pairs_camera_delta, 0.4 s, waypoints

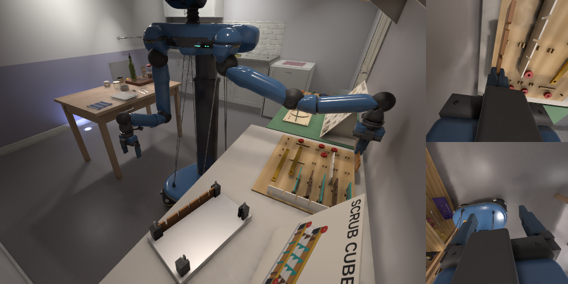R -480 67 1163, -1 85 52, -90 -23 36, 94. L 635 40 854, -1 85 53, -86 -28 43, 5. Base. Camera 1400, 1 -85 -53

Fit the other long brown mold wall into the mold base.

R: position x=+0 y=+0 z=+0 | L: position x=+0 y=-3 z=-1 grip=-5 | base forward=+1 left=-1 turn_left=+0.0
